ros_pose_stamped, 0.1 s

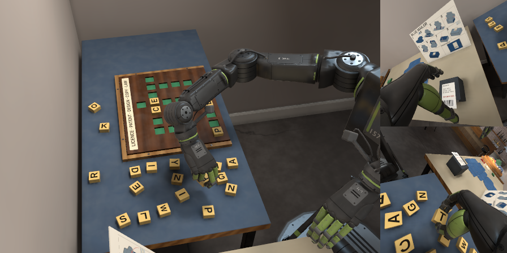R 513 -277 75, 1 0 -100, -11 99 -1, 29, tips 16 26 124, 23 70 125, 7 70 125, -10 40 59, -21 40 54. L 402 80 221, 1 0 -100, -100 0 -1, 96, tips 15 12 123, 21 -106 124, 4 -106 125, -13 -107 122, -28 -104 102. Base. Camera 934 306 1016, -38 -59 -71, -85 53 0
right_pose: {position: {x: 0.5127, y: -0.2772, z: 0.0751}, orientation: {x: -0.054, y: 0.999, z: -0.002, w: 0.004}}
right_gripper: {position: 0.0291}
right_thumb: {thumb_x: 0.0155, thumb_y: 0.0255, thumb_z: 0.1237}
right_index: {index_x: 0.0235, index_y: 0.0697, index_z: 0.1251}
right_middle: {middle_x: 0.0066, middle_y: 0.0696, middle_z: 0.1247}
right_ring: {ring_x: -0.0095, ring_y: 0.0403, ring_z: 0.0590}
right_little: {little_x: -0.0211, little_y: 0.0398, little_z: 0.0536}
left_pose: {position: {x: 0.4020, y: 0.0800, z: 0.2212}, orientation: {x: -0.707, y: 0.707, z: -0.003, w: 0.001}}
left_gripper: {position: 0.0960}
left_thumb: {thumb_x: 0.0151, thumb_y: 0.0120, thumb_z: 0.1231}
left_index: {index_x: 0.0211, index_y: -0.1057, index_z: 0.1242}
left_middle: {middle_x: 0.0040, middle_y: -0.1062, middle_z: 0.1253}
left_ring: {ring_x: -0.0125, ring_y: -0.1069, ring_z: 0.1216}
left_little: {little_x: -0.0281, little_y: -0.1044, little_z: 0.1022}
base: {forward: 0.0000, left: 0.0000, turn_left: 0.000}

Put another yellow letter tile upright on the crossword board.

right_pose: {position: {x: 0.4841, y: -0.3193, z: 0.0783}, orientation: {x: 0.101, y: 0.995, z: 0.000, w: 0.002}}
right_gripper: {position: 0.0143}
right_thumb: {thumb_x: 0.0170, thumb_y: 0.0402, thumb_z: 0.1199}
right_index: {index_x: 0.0225, index_y: 0.0612, index_z: 0.1233}
right_middle: {middle_x: 0.0062, middle_y: 0.0631, middle_z: 0.1227}
right_ring: {ring_x: -0.0096, ring_y: 0.0409, ring_z: 0.0573}
right_little: {little_x: -0.0209, little_y: 0.0403, little_z: 0.0526}
left_pose: {position: {x: 0.4018, y: 0.0797, z: 0.2214}, orientation: {x: -0.707, y: 0.707, z: -0.003, w: 0.001}}
